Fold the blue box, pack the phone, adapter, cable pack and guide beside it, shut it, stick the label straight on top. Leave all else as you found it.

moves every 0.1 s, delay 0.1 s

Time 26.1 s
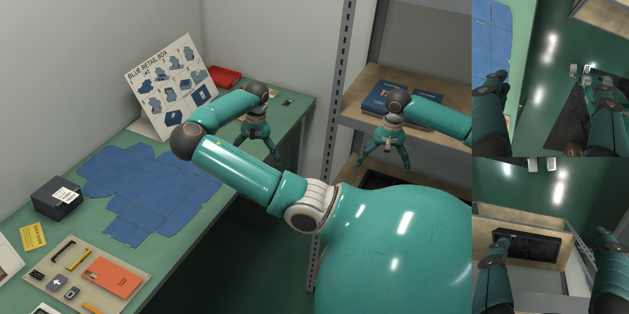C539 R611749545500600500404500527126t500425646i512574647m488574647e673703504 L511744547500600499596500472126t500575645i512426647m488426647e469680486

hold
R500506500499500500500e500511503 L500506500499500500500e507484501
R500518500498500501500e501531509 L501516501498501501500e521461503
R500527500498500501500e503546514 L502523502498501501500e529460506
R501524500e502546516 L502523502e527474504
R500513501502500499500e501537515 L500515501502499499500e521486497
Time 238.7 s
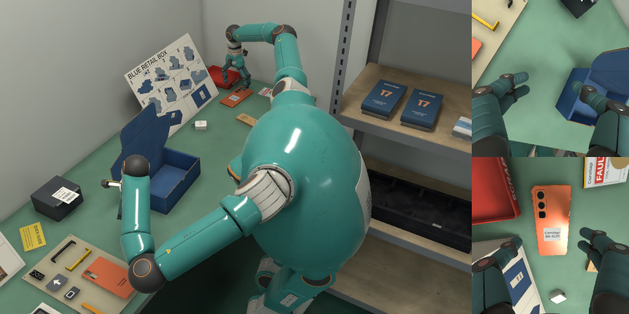C539 R495781723500600500582500443090t500446645i512553646m488552646e541701667 L412769524470589534503465594065t500541641i512460642m488460642e444739434

R502535499e491512502
R501523501e492508501
R499512500
R501507500
R500503500
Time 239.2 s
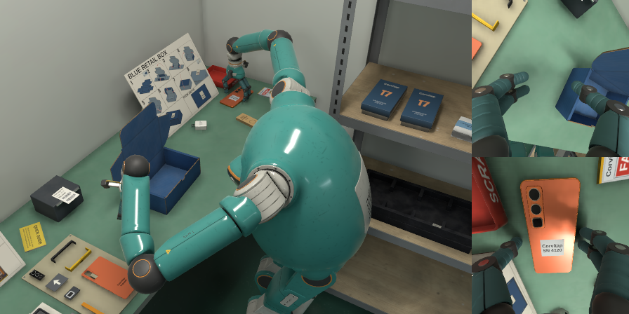C539 R496795722500600500581500442090t500446645i512553646m488552646e538706668 L412769524470589534503465594065t500541641i512460642m488460642e444740434

hold
hold
R500503500
R500506500
hold
Rm500500501
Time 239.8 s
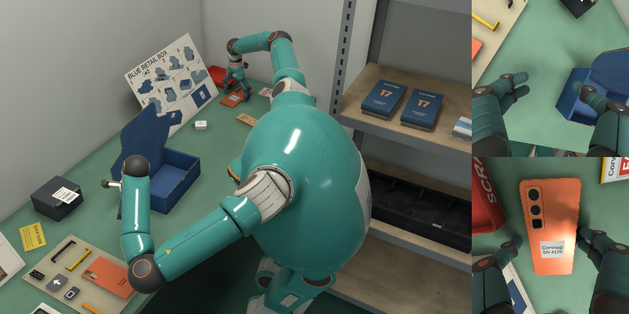C539 R496796722500600500581500442090t500446645i512553646m488553646e538707668 L412769523470589534503465594065t500541641i512460642m488460642e444740434

Ri500499501
Rt500499500
hold
R503502502
R505499504t500504500i500496500m500496500
R505498504i500497500m500497500
Rt500511500i500493500m500492500
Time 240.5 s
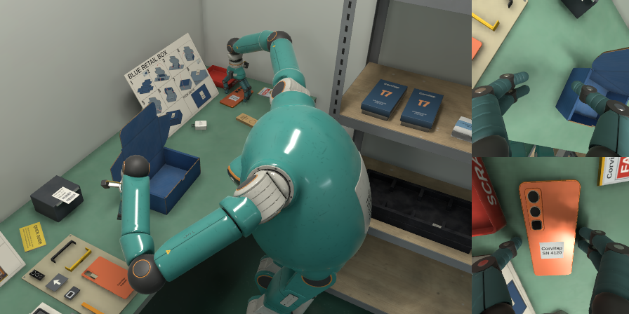C539 R497796723500600500581500442090t500446645i512552647m488552647e538707668 L412769523470589534503465594065t500541641i512460642m488460642e444740434

Rt500516500i500489500m500488500
R500500500500501500500t500500501i500499500m500499500
Rt500495500
Rt500494500m500504500
hold
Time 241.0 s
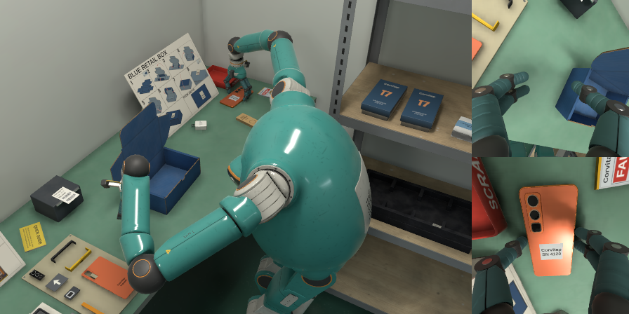C539 R497795723500600500581500441077t500453646i512547647m488547647e538707668 L412769523470589534503465594065t500541641i512460642m488460642e444740434

Rt500499500m500501500
R500502500
R500504500t500506499i500496500m500496500
R500504500t500511492i500488490m500488490
Rt500512490
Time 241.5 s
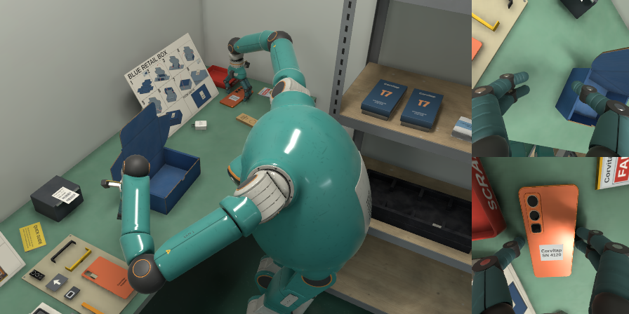C539 R497796723500600500581500441079t500452645i512548647m488548646e538707668 L412769523470589534503465594065t500541641i512460642m488460642e444740434

Rt500509492i500494496m500492494
Rt500511502i500497505m500497505
Rt500515505i500492506m500493506
Rt500518504i500487503m500487504
Ri500486501m500486501
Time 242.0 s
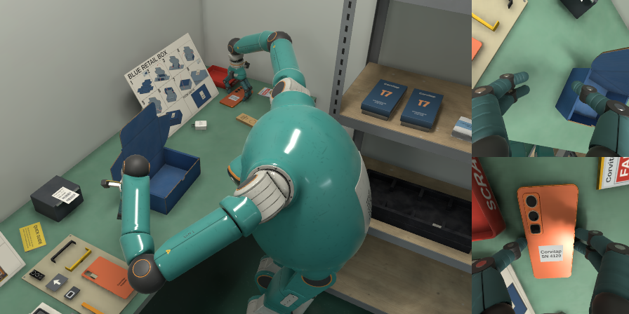C539 R497796724500600500581500441072t500455643i512544645m488545644e538707668 L412769523470589534503465594065t500541641i512460642m488460642e444740434

Rt500518497i500485498m500485498
Ri500485497
hold
R500498500
R500494500
R500489500
R500485499
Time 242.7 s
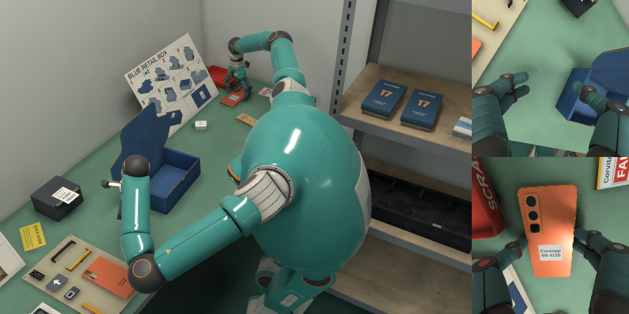C539 R497795724500600500581500441065t500460643i512542644m488542644e538706668 L412769524470589534503465594065t500541641i512460642m488460642e444740434

R500476499
R498467495
R494465482500499500500
R489470469500498500500t500514497i500492499m500491498
R486481459500498500500
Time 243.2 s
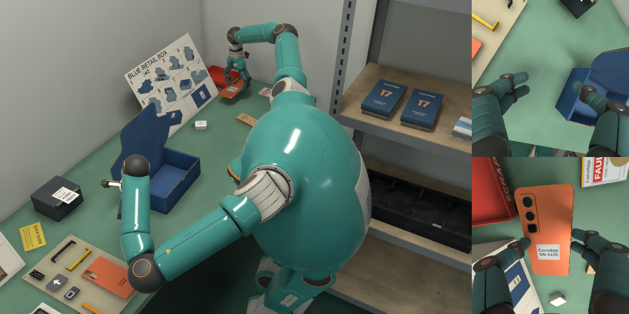C539 R496781720500600500581500442061t500461643i512539644m488539644e543698667 L412769524470589534503465594065t500541641i512460642m488460642e444740434

R483491454500497500500
R482496452499497500500
R482496452499497500500
R482496452499497500500
R483496452500497500500
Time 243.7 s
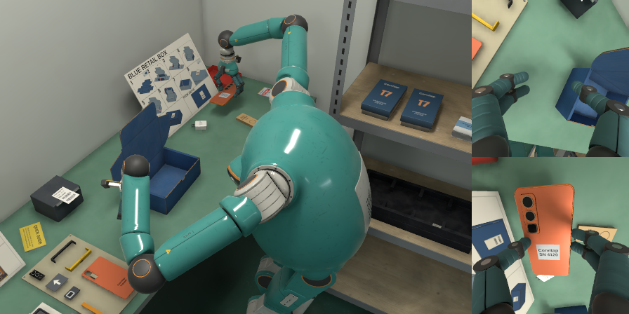C539 R487775695500600500584500446061t500461643i512539644m488539644e550690664 L412769524470589534503465594065t500541641i512460642m488460642e444740434

R483496452500497500500
R482496452499497500500
R482496452499498500500
R482496452499498500500
R482496452499497500500
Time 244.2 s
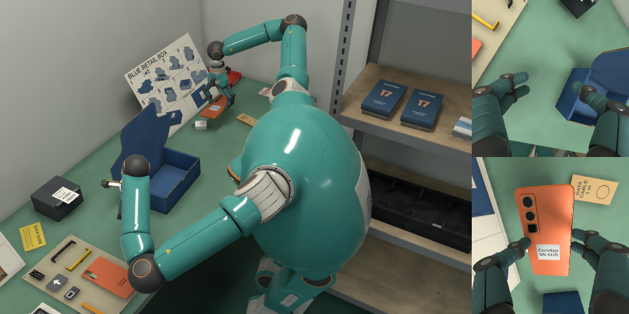C539 R478773668500600500587500451061t500461643i512539644m488539644e549690664 L412769524470589534503465594065t500541641i512460642m488460642e444740434

R482496452500497500500
R482496452500497500500e476511504
R483496453500497500500e473511503
R485496460500497500500e474508501
R489499470499498500500e479509501
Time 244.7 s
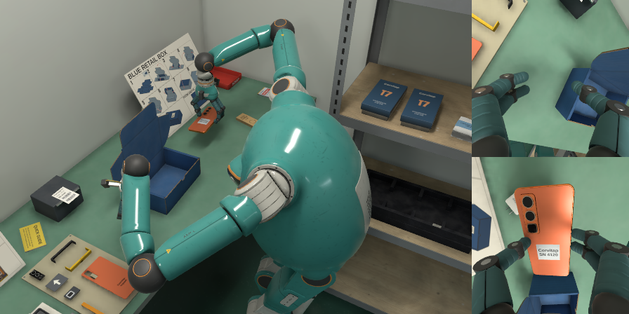C539 R468771642500600501589500455061t500461643i512539644m488539644e537696666 L412768524470589534503465594065t500541641i512460642m488460642e444739434

R494498484
R499499495
hold
hold
R493500486
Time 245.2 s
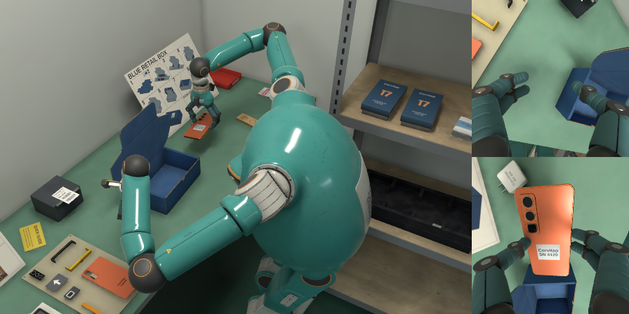C539 R465770633500600500590500457061t500461643i512539644m488539644e531698666 L413769524470589534503465594065t500541641i512460642m488460642e444739434

R486500472
R481499462
R478499457
R477499455e453513487
R478499455
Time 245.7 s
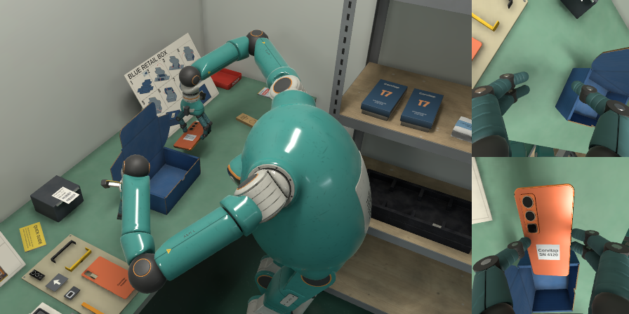C539 R457770615500600500590500457061t500461643i512539644m488539644e517705664 L412769524470589534503465594065t500541641i512460642m488460642e444739434

R478499454
R477500454500500501500
R477500455
R477499455
R478499455
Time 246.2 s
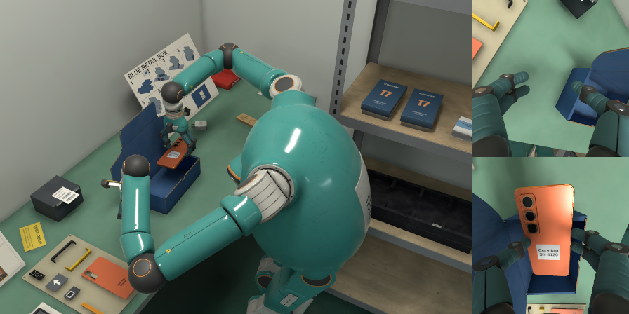C539 R444770590500600500590500457061t500461643i512539644m488539644e491711652 L412769524470589534503465594065t500541641i512460642m488460642e444739434

R479503457e465503466
R483518468
R488534482
R493545494
R496546500
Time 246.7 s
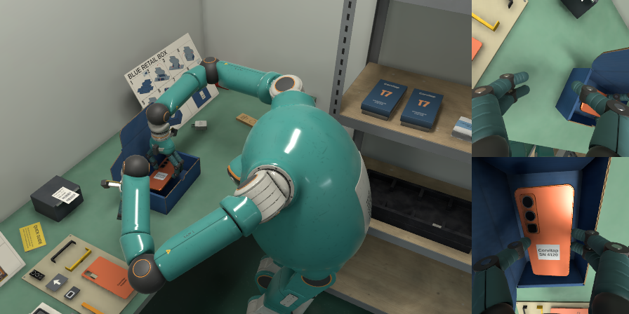C539 R435781573500600500590500457061t500461643i512539644m488539644e476717637 L412769523470589534503465594065t500541641i512460642m488460642e444739434

R498535501
R499520501
R499510501
R500507501501500500500t500510498i500494500m500494500
Rt500503500i500497500m500497500
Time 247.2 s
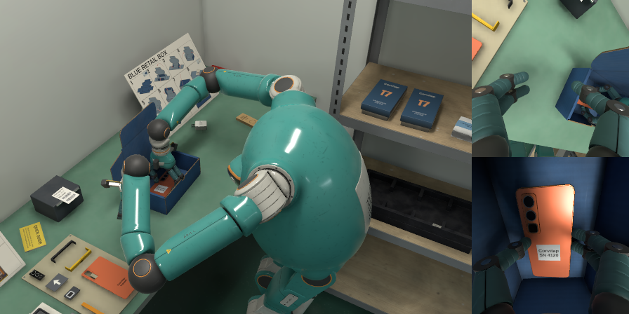C539 R434794573499600500590501457062t500461643i512540644m488540643e476725635 L413769523470589534503465594065t500541641i512460642m488460642e444739434

Rt500498502i500500501m500500501
Rt500497504i500501503m500501503
Rt500495504i500502503m500502503
Rt500494503i500502502m500502502
R501506501t500493502
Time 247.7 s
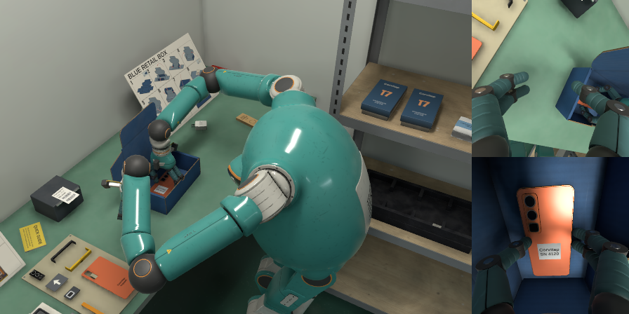C539 R434793573498600501590502457064t500462644i512543647m488543646e476725635 L413769523470589534503465594065t500541641i512460642m488460642e444739434

Rt500492501
Rt500491502
Rt500490502
Rt500489502
Rt500489501
Rt500488501
Rt500487501
Rt500487501
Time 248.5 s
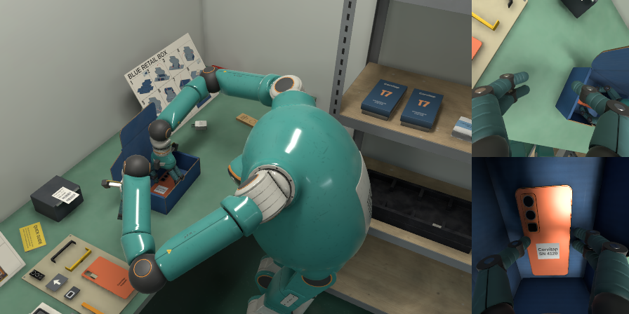C539 R434793573498600501590502457067t500459645i512544647m488544647e476725635 L413769523470589534503465594065t500541641i512460642m488460642e444739434

Rt500486501
hold
hold
Rt500490500
Rt500492500
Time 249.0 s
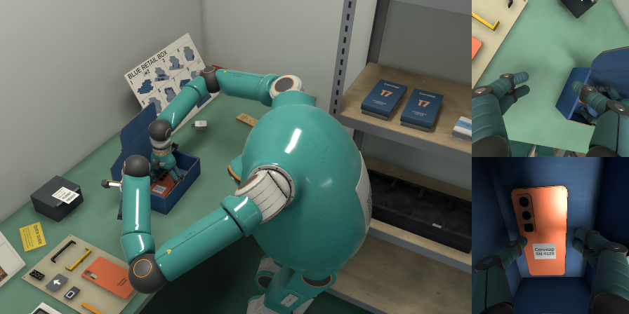C539 R434793572498600501590503457073t500453646i512544647m488544647e475725635 L413769523470589534503465594065t500541641i512460642m488460642e444739434

R500505502499500497500
R500499502t500496500
R500490502t500498500
R501477501t500500501
R504466500t500504500i500501500m500501500
